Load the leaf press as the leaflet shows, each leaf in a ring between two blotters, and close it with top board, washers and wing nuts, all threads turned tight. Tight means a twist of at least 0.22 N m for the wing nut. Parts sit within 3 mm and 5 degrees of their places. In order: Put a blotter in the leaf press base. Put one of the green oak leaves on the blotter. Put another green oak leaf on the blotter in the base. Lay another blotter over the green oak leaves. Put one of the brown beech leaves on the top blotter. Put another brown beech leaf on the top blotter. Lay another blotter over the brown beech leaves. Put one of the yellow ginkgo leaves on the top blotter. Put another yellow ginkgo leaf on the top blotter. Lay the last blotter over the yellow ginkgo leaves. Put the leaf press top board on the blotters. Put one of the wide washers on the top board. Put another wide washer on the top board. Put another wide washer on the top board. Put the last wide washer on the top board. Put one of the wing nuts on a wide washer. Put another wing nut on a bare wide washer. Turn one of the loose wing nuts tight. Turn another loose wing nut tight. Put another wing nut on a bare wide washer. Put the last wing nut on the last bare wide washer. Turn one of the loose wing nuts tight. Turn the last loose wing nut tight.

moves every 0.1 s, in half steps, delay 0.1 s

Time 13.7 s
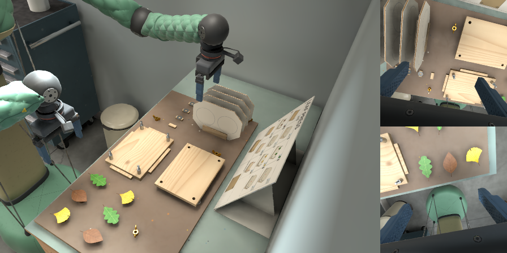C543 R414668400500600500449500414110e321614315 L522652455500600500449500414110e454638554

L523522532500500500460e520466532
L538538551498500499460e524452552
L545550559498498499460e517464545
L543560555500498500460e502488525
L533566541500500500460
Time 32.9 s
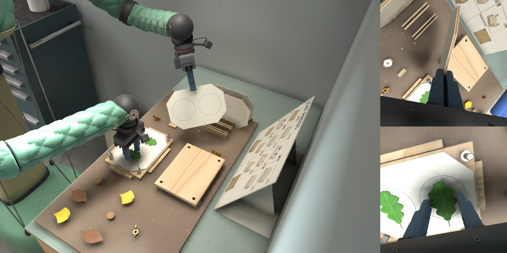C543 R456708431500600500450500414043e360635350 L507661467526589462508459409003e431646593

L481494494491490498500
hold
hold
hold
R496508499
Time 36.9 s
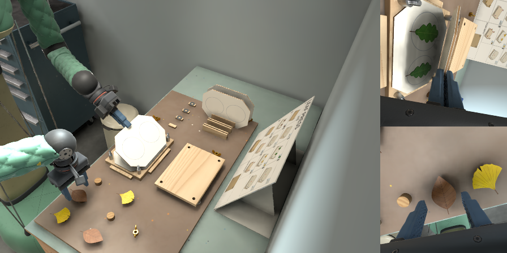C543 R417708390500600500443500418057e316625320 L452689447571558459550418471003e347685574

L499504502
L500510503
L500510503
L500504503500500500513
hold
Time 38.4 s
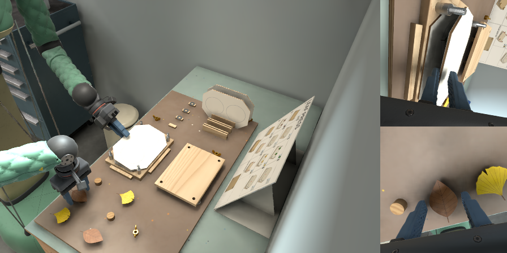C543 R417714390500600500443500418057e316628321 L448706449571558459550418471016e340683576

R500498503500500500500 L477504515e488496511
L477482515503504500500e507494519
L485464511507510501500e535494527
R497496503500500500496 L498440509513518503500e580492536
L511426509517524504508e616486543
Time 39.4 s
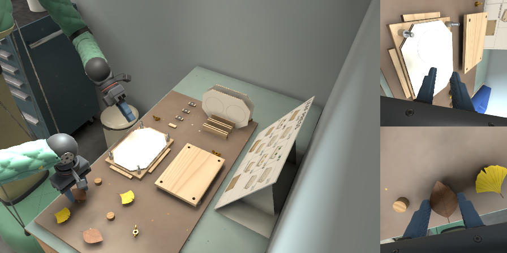C543 R418709390500600500442500418044e316626320 L458687457552572454539432437024e381672595

R540428555500498500500 L588458530523532507500e654428531
R557454575499496502500 L585464530520532507500
R567476585500496500500e598518549 L585464530520532507500
R573490593500496500500e603522558 L585464530523534507500
R572494592500496500500e599522563 L583468528523532507500
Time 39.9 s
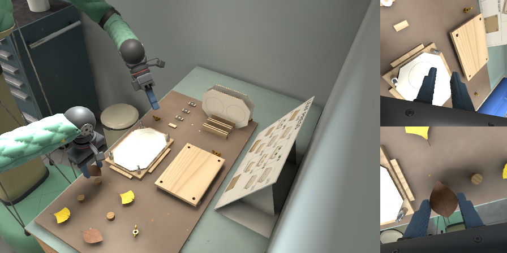C543 R432699409499600500444500417044e336628329 L481678464535584457521449417024e414653602

R570496591500496500500e595520567 L583472528523532507500
R569496589500496497500e591518572 L582474527523532507500
R569496589500496497500e590514576 L583474528523532507500
R567498588501496498500e586512578 L580480529522532505500
R567500588e585510582 L582482530522532505500
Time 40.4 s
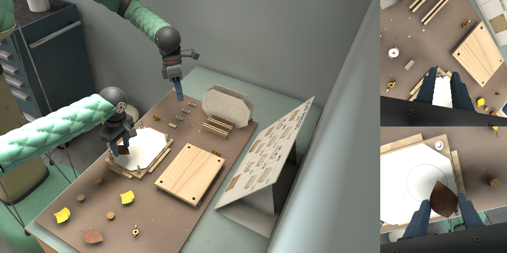C543 R451699432499600500447500415044e359632347 L503673472519593468497468405024e434638601

R564504583500496500500e578508581 L579486530523530507500
R560510577e572508582 L582488530523530507500
R554518569500498497500e562510579 L582490530522532505500
R538530548500498497500 L580492529522532505500
R519536527 L579492530523530504500
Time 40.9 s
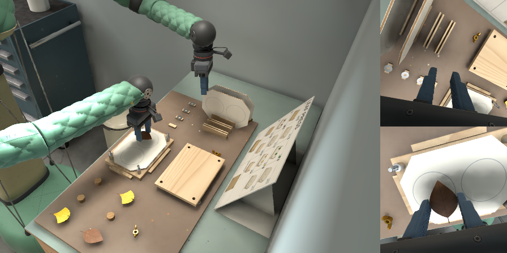C543 R466702450499600500449499414044e372634362 L523671479507598481474484405024e446630594

R505526512 L582492530525532505500
L576498528522530505500
L562506523517524504500
L541516519513516500500
L519512508
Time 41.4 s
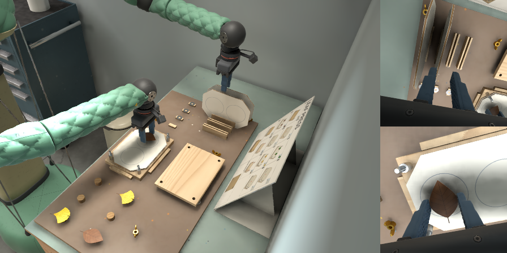C543 R467707452500600500450500414044e374636367 L543673486500600499450499413024e457622582

R497496500 L505502504503502500500
hold
hold
hold
hold
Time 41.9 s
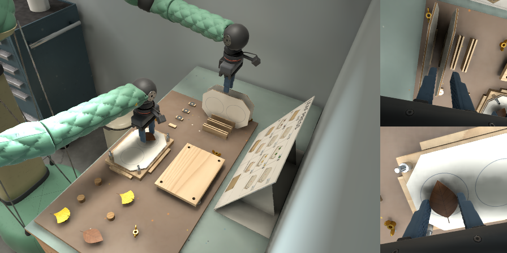C543 R467707452500600500450500414044e374636367 L544674487500600500450500414024e458622581

R497498497 L497496497
L495496496
R497496497
R496496499
hold
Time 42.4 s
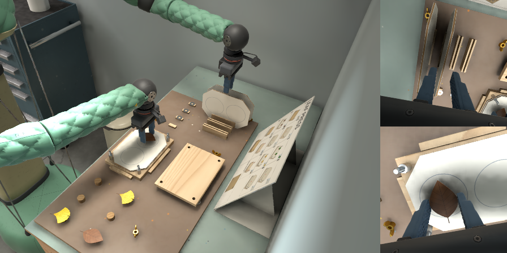C543 R467707452500600500450500414044e374636367 L544674486500600500450500414024e458622580

hold
R497508500
R497518500
R497516500
R497506500500500500510
R497498500500500500509
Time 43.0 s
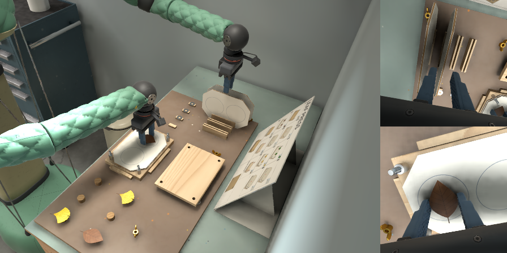C543 R467710452500600500450500414044e374637368 L544674486500600500450500414024e458622580

hold
R498496499
R497494497
R497472495
R493450486
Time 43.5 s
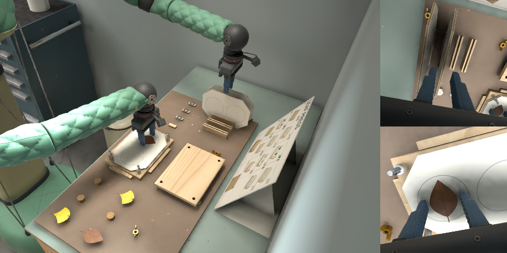C543 R467710452500600500450500414053e374637367 L544674486500600500450500414024e458622580

R484444457501498498500e494472461
R471456426500496500504
R466474401500496500500
R463492398500494500500
R463502392e451484437
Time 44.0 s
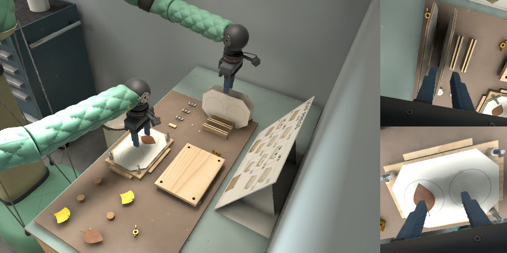C543 R463700439500600500452500413057e368632355 L544674486500600500450500414024e458622580

R463502398500496500500e453482442 L497496500
R464502397500494500500e450482445
R463502395e447484448
R464502397502496501500e450482450
R463502395500496500500e449480452
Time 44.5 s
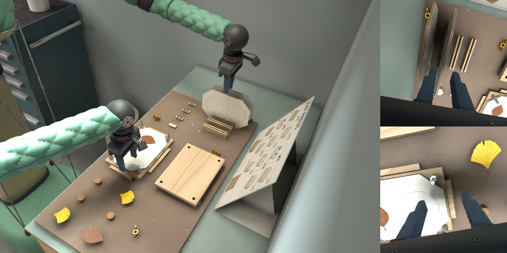C543 R454701412500600500456500410057e353627338 L544674486500600500450500414024e458622581

R463502395500494500500e448480456
R463502398e451480462
R463504395499496502500e451480462
R465504399500496500500e453480466
R465502399500494500500
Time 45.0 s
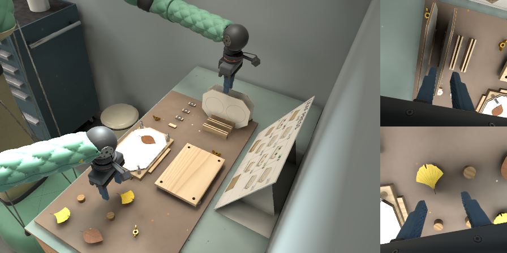C543 R445702386500600500459500409057e337622325 L544674486500600500450500414024e458622581

R466504403
R468508410500496500500
R470510417500496500500
R474516431
R482520453e493496496
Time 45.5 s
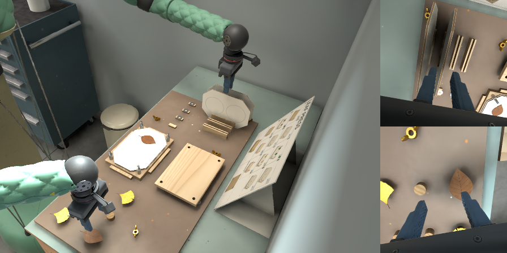C543 R437705360500600500463500407057e321616316 L544674486500600500450500414024e458622581

R490514478
R496504489
hold
R497496500
hold
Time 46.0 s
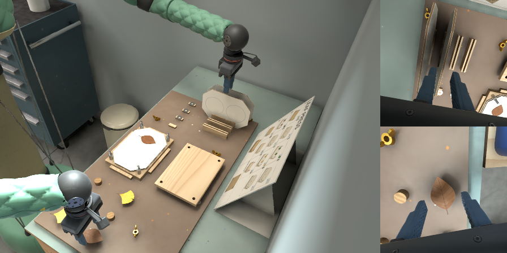C543 R436708355500600500463500407057e320616316 L544674486500600500450500414024e458622581

hold
R497498500
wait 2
R497510500500498500500 L498514499
R496522502 L498530499
R496528502 L498540499
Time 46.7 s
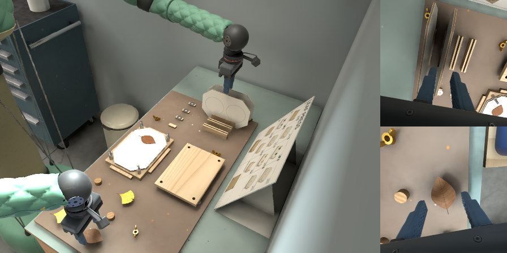C543 R436708355500600500464500407057e320616316 L544675486500600500450500414024e458622580

R499524502 L498534499
R498514499 L497520500
R498506499 L497506500
hold
hold
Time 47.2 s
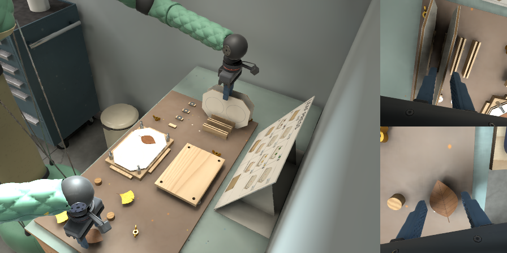C543 R436714355499600500464500407057e321619317 L544682486500600500450500414024e457624579

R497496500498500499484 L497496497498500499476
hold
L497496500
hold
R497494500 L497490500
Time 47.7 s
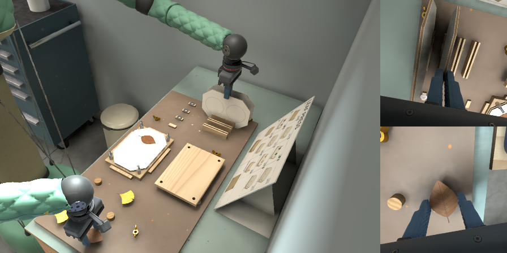C543 R436714356500600500464500407045e321619317 L544683486500600499450499414003e456625579

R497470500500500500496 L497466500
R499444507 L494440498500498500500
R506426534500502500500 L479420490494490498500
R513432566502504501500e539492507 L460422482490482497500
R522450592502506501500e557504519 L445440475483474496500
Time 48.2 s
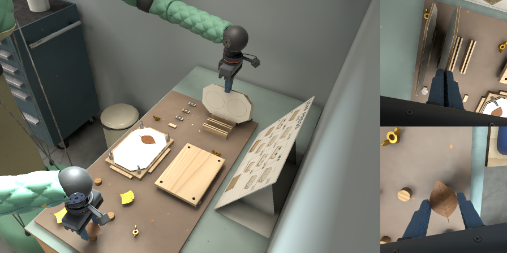C543 R436705358500600500464500407044e321616316 L543673485501600498452499412003e457622581

R524474604500506500500e567518533 L438468468478470495500
R528492610500506500500e569530542 L435486469475468495500
R528498610500506500500e569534548 L435488469475468495500
R528498610500506500500e570532551 L433488467475468495500
R525496613501506498500e570530554 L430486465477468493500
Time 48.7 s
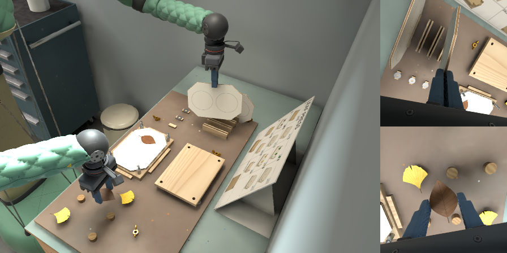C543 R443698384500600500459500409044e334620323 L528664478508598481475484404003e450627590

R525496610501506498500e570530557 L432486466477468493500
R525500610500506500500e569532561 L433486467477468493500
R525502607500506500500e571532565 L435486469475468495500
R524506604500506500500e565528565 L439486470478470495500
R522512595501506498500 L448488475481474494500
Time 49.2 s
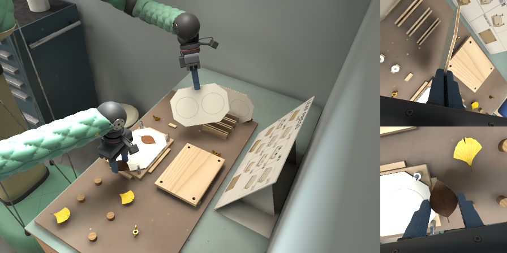C543 R451699415500600500453500412044e353628339 L510661469523591464504462407003e437638597

R520520585501506498500 L460490479485480496500
R512532560 L476494488
R508536533 L491494495
R501526517 L496496499500500500500
hold
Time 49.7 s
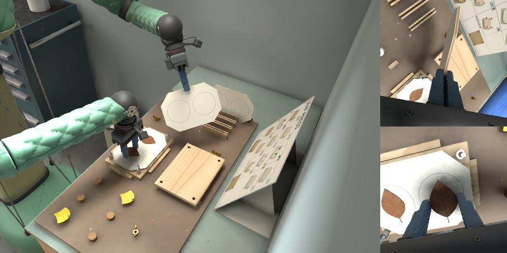C543 R455705431500600500450500413044e359634349 L504660466529587460513455412003e433642597

hold
hold
hold
hold
R498498499 L497498500
L497498500
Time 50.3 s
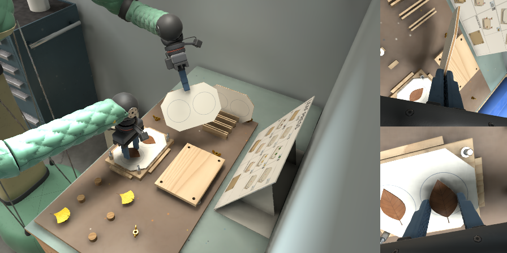C543 R455707432500600500450500413044e360635350 L504660466529587460514455412003e433642597

hold
hold
R496508499
R496518499
R497516500
R497506500500498500510
